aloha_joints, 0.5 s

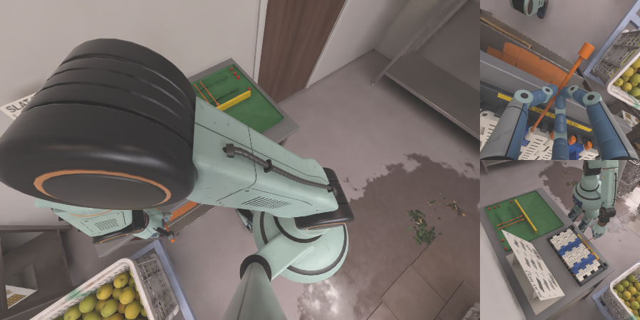R joints -62 34 112 -17 31 -13, 192 412 841, 2 0 -100, -1 100 0, 2, tips 0 -12 147, 6 4 146, -6 4 145. Torso joints 258. Base. Head -34 68. Camera 21 178 1481, 32 -21 -92, -55 -83 0
[-1.086, 0.594, 1.953, -0.301, 0.536, -0.234, 0.01, 0.000, -0.012, 0.147, 0.006, 0.004, 0.146, -0.006, 0.004, 0.145, 0.258, 0.000, 0.000, 0.000, -0.588, 1.181]

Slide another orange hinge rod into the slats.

[-1.000, 0.627, 1.854, -0.264, 0.584, -0.360, 0.00, 0.000, 0.002, 0.139, -0.008, -0.005, 0.137, 0.007, -0.004, 0.137, 0.258, 0.000, 0.000, 0.000, -0.586, 1.180]
